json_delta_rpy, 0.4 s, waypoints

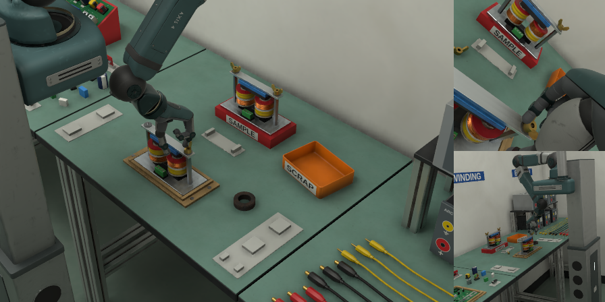R 311 -44 133, -4 -8 -100, 99 -10 -4, 21, tips 15 20 124, 16 69 125, 6 43 74. Base. Camera -420 -1095 1136, 50 60 -62, 76 -65 -1

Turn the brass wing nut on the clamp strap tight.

{"arm": {"position": {"x": 4.6, "y": -13.3, "z": 2.8}, "rotation": {"roll": -16.5, "pitch": 11.3, "yaw": 31.2}, "grip": 0.29, "thumb": {"thumb_x": 0.2, "thumb_y": 0.8, "thumb_z": -0.3}, "index": {"index_x": -2.2, "index_y": 11.5, "index_z": 1.2}, "middle": {"middle_x": -0.1, "middle_y": 0.2, "middle_z": -0.6}}, "base": {"forward": 0.1, "left": 0.0, "turn_left": 0.0}}
